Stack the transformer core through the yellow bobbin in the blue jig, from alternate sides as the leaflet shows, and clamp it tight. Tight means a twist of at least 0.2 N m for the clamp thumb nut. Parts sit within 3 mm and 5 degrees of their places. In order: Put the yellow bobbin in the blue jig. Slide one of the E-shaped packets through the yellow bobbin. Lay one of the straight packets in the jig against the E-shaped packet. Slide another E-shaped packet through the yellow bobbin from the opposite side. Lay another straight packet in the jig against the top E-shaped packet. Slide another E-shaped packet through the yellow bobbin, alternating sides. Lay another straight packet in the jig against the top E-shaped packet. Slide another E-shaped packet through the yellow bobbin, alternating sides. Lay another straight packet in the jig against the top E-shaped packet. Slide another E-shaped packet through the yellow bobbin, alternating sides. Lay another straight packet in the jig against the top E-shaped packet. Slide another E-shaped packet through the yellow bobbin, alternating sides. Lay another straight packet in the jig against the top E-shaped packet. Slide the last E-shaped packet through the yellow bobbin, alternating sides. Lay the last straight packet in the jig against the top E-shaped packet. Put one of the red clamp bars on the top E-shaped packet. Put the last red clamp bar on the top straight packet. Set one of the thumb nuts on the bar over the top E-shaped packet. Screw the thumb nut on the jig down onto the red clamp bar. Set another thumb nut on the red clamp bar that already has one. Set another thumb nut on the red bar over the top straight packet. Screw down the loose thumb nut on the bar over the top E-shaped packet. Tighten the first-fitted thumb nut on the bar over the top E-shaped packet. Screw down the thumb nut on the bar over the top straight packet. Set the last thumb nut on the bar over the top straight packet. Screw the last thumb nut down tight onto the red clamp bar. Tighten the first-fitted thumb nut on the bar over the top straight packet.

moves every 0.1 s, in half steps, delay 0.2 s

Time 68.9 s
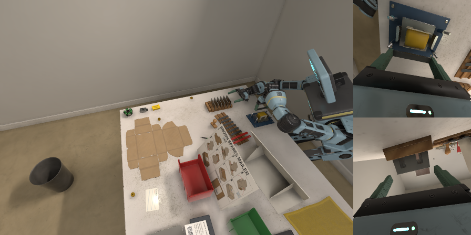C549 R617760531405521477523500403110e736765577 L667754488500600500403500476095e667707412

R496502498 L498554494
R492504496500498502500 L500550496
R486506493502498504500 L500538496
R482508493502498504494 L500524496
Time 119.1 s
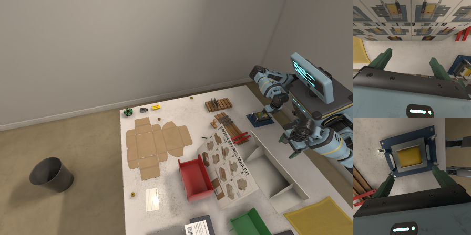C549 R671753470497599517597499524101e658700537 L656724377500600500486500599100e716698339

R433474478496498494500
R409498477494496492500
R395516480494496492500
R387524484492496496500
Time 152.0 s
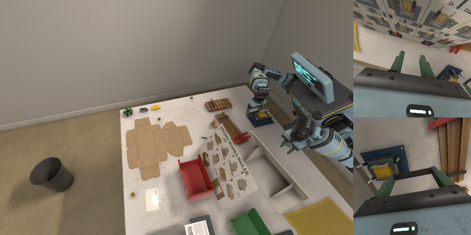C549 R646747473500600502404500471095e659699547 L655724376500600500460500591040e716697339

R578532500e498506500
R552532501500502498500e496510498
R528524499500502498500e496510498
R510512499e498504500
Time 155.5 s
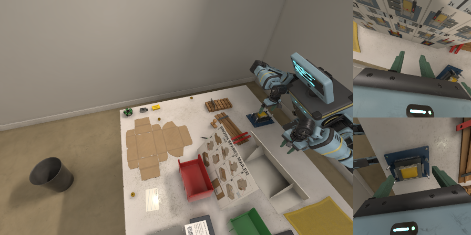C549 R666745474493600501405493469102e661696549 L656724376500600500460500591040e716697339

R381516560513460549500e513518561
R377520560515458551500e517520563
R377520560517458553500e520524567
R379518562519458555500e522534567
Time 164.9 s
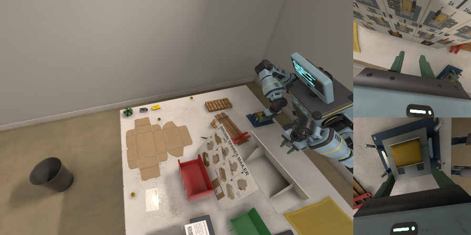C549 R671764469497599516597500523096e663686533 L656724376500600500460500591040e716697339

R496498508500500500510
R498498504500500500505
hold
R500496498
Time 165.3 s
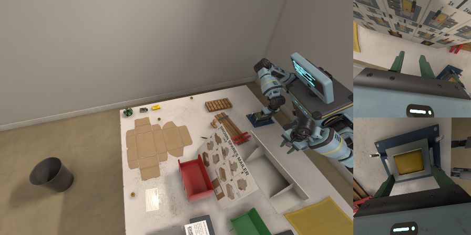C549 R670764474497599516597499524104e663686538 L656724376500600500460500591040e716697339

R500486496e498504500
R502468492e496508502
R503452490e500500500
R499436488e502496500
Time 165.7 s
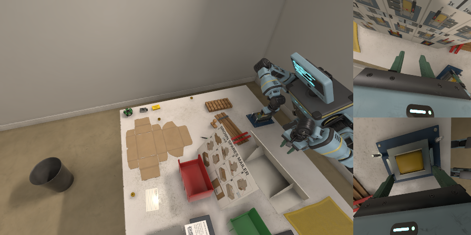C549 R670763473497599516597499524101e663686538 L655724376500600500460500591040e716697339

R491428487e502496500
R468442492500498498500e502496502
R442462497498496496509
R414488505498496494500
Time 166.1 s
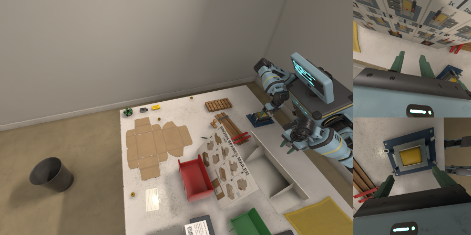C549 R670749471497599515597499524101e663686538 L656724376500600500460500591040e716697339

R391510512498494492500
R381522516496494494500
R379526518494494496500e488532501
R381530520494494496500
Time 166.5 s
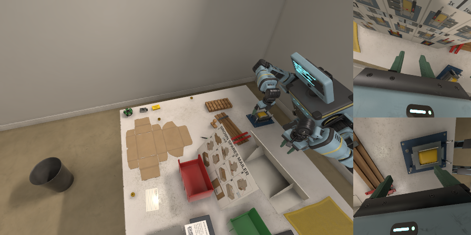C549 R652745472501599514596495527110e661690540 L656724376500600500460500591040e716697339

R383534522492492498500
R383540524492492500500
R382542526492492502500
R386544528492492506500
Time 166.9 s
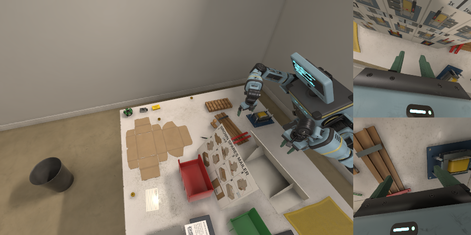C549 R626751476505599510594492532110e659699539 L656724376500600500460500591040e716697339

R394544528490492507500
R415540523492494506500
R437534517494496506500
R464522508
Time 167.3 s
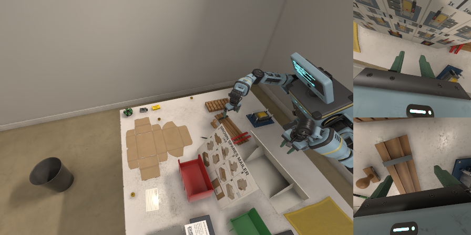C549 R601761483503600503592496538110e656708533 L655724376500600500460500591040e716697339

R484512503
R494506500
R498502500500500502500
hold
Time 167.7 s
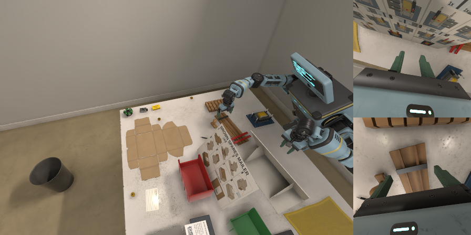C549 R593766485501600500592499540110e656712528 L655724376500600500460500591040e716697339

hold
hold
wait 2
R500506500
R500514500
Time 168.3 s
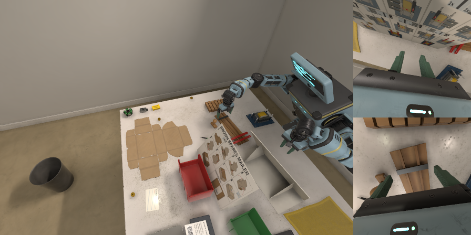C549 R592766485500600500592499540110e656712529 L655724376500600500460500591040e716697339

R500522500
R500528500500500500494
R500528500
R500522500
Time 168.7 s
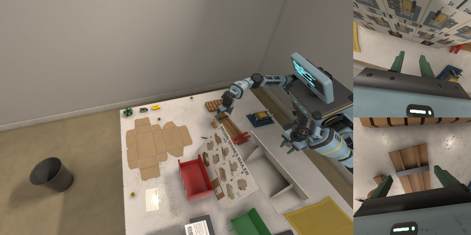C549 R592769485500600500592499540110e655714529 L655724376500600500460500591040e716697339

R500516500
R500508500500500500478
hold
R500500498
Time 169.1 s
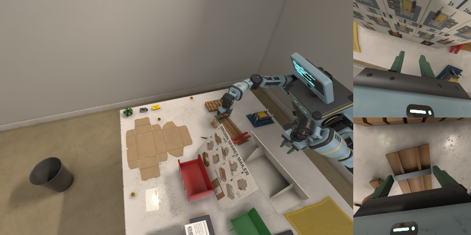C549 R592774485500600500592499540104e655716529 L655724376500600500460500591040e716697339

hold
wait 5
R500496500
R500490500 L500500502
R502474500 L495504510502500500500
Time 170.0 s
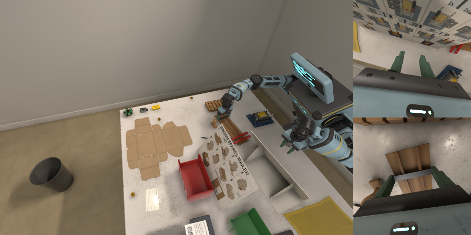C549 R592774485500600500592499540095e655717529 L655724376500600500460500591040e716697339

R508460500 L487510523504502500500
R528448499500502498500 L476520545504502500500
R550442499502502498500e506454542 L466528566506502500500e463496526
R572444498502504498500 L462532582
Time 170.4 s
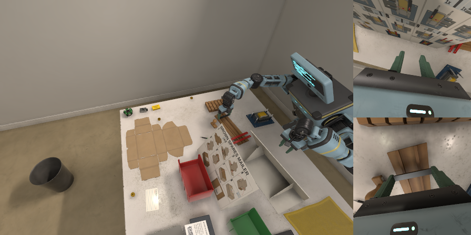C549 R593770485500600500592500540095e655714530 L655725378500600501460499592040e715698340

R592450497500506498500 L461532588502502498500
R604454500500508498500 L461534594502502496500
R614456502500508500500 L459536600500502496500e436496565
R620460502500508502500 L459538600
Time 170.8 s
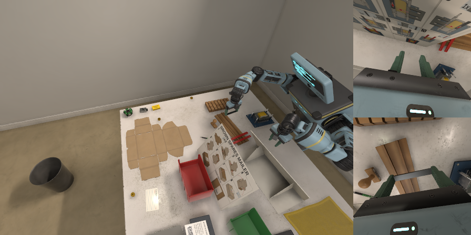C549 R608757484501600501593499537095e657704542 L646732395501600504461497592040e704697348

R622466505500508504500 L461538600500500498500
R622480508498508504500e525470549 L457544594500498498500
R622492510498508504500e524474541 L451550588498498500500
R616508512498508500500e518486533 L446558575496498504500
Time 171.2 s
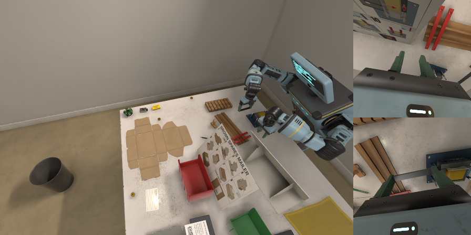C549 R630749485499600501595501532095e662697556 L638739414503600504462498593040e690698363

R605522514500506496500e511496523 L443562563496498506500
R583530512500504492500e505504516 L449558547498498506500
R558530509500504492500 L460550530498498506500
R532524504 L475534515
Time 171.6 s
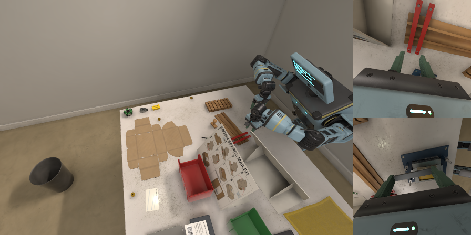C549 R659750487496600500596503526095e666693564 L625752434503600502460500592040e679703381

R512514501 L488518505
R502506500 L496506500500500502500
hold
R500500500
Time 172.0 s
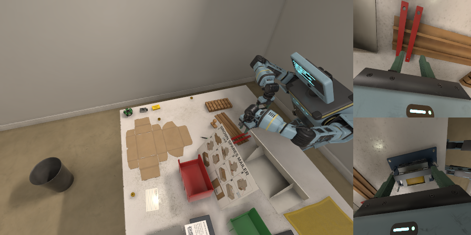C549 R667755489500600500597500524095e666695565 L619760439501600501460500591040e676707388

hold
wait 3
R500504500
R500512502 L500502500
R500522504 L502506500
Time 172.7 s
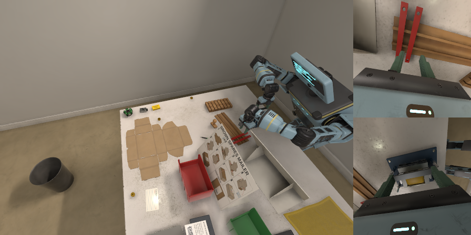C549 R667755489500600500597500524095e666695565 L619760439500600500460500592040e676707388

R500530504 L506512500
R500532502 L510522499
R500528498 L514534499
R502520496 L516540501
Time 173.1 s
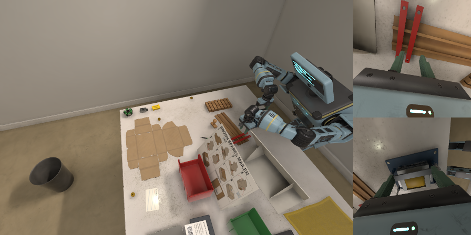C549 R667759489500600500597500524095e665697565 L620761439500600500460500592040e676708387

R502512498 L518540501500502500486
L512532501e503508490
R500506498500500498510 L506524500
R500506498502500498505 L502514500
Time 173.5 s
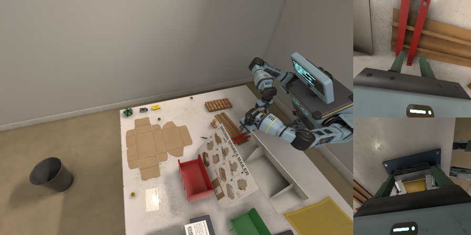C549 R667764489499600500597501524095e665700565 L623769439500600500460500592039e677712384

L500510500500500500474
hold
hold
hold
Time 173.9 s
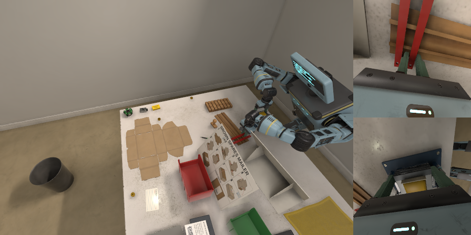C549 R667765489500600501597500524097e664700564 L624773439500600500460500592016e677713383

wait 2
R500498500
R500494502
R500484502
R500466502 L502498500
R498448504e514468507 L502492500
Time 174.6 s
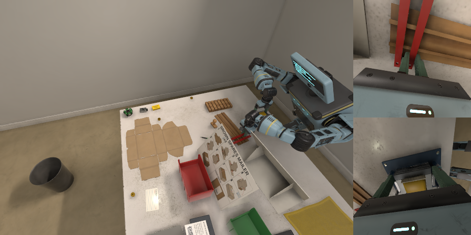C549 R667764489500600501597500524100e664700564 L624773439500600500460500592015e677713383

R496432508 L500476500
R491422518 L504460502500500500500
R478432535500500498500 L517450513500502500500
R465454556502500498500 L535444524498504498500
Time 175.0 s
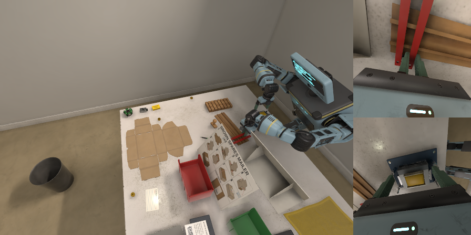C549 R667755489500600501597500524100e667694566 L624772439500600500461500592015e677712383

R450476581502500496500 L556444537498506498500e508460502
R439492599502500496500e536522568 L576450548498506500500e508458502
R436502607504500498500e539526566 L587454555500508500500e508462502
R436504611504500498500e539530562 L593456559500508498500
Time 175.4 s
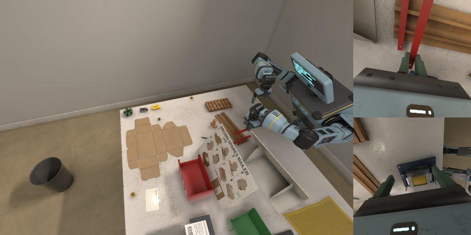C549 R659742502502600501597498524100e673694576 L632759444501600500463501593015e678705383

R438506611e537530554 L595460559500508500500
R440506613e537526548 L597466561500510502500
R442502615500500500500e538524544 L597474561500508502500
R448500613498500502500e536522538 L597486561502508500500
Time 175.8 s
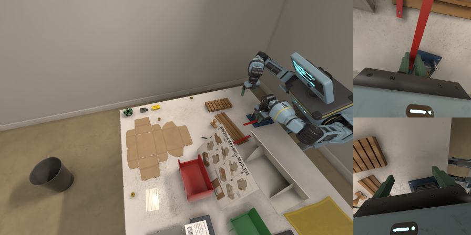C549 R645743526504600503597495524100e681700590 L652750456500600499469501595015e680697385

R455496602498500504500e534516532 L591500555502508498500
R463490588500500506500 L582512548502506498500
R475488563500500506500 L560518537502504498500
R486492537500500504500 L541520524
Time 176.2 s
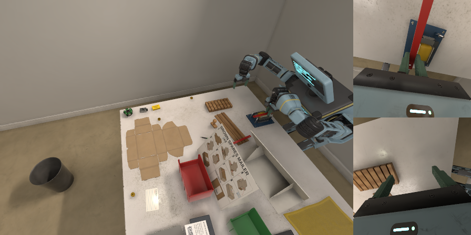C549 R634743550504600501597496525100e689705598 L673747469499600499475500597015e680692393

R493498518 L519518511500502498500
R498500504 L506512504
hold
hold
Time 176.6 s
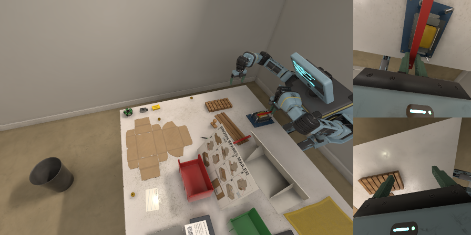C549 R631741560501600500597499525100e692706601 L682751475500600500477500597015e679692398

hold
hold
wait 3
L500502498504498500500
L500506496508498502500
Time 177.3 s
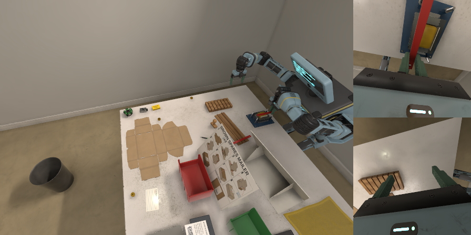C549 R631741560501600501597499525100e692706601 L682752475500600500477500597015e678693399

L498510492512498505500
L498512492512498505500
L500510494510498503500
L500508496508498502500
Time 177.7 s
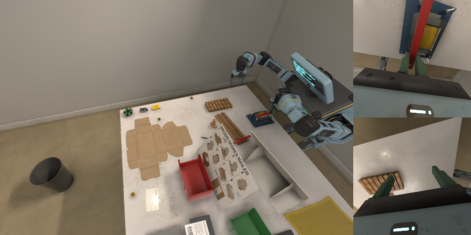C549 R631741560501600501597499525100e692706601 L682753474498600505476494597015e678694395

L500510498
L500512498502500500500
L500508502500502500500
hold
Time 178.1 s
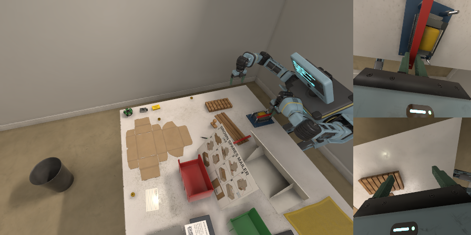C549 R631741560501600501597499525100e692706601 L682756473497599511475488596015e678696391

L498500504500502500500
L500502504500502500500
L500502502494502500500
L500504500488500499500
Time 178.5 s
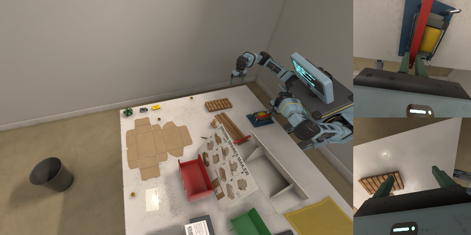C549 R631741560501600501597499525100e692706601 L682757473497599511476488596015e678697391

L500506500484500499500
L500506498484500497500
L500504498
L502502500498500500500
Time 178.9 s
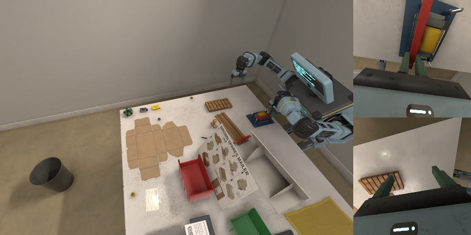C549 R631741560501600501597499525100e692706601 L682758474498600504476496597015e678696395

hold
hold
L500500500
L500504500
